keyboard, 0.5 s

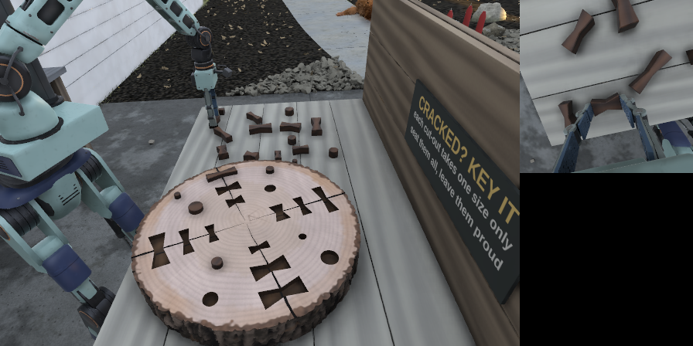R -216 538 1107, 1 100 0, -2 0 -100, 59. Base. Camera 574, -5 59 80, 100 8 0

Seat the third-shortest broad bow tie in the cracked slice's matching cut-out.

> x10
